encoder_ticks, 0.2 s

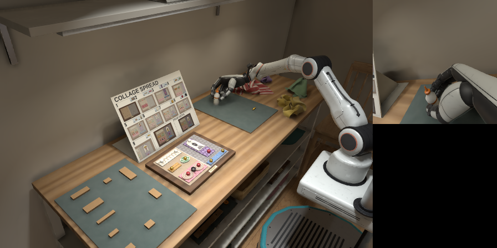R joints 26 52 67 50 75 -64, 806 -83 57, 0 82 -58, 100 -1 -1, 27, tips 21 41 177, 33 89 178, 9 90 178, -14 60 82, -31 59 74. Torso joints 379. Base. Camera 9 1129 790, 54 -64 -54, -75 -66 3
2348,2638,2808,2621,2899,1320,27,21,41,177,33,89,178,9,90,178,-14,60,82,-31,59,74,379,0,0,2048

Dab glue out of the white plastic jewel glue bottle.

2348,2638,2809,2621,2898,1320,29,21,40,177,34,91,178,9,91,178,-14,61,80,-31,59,73,379,0,0,2048
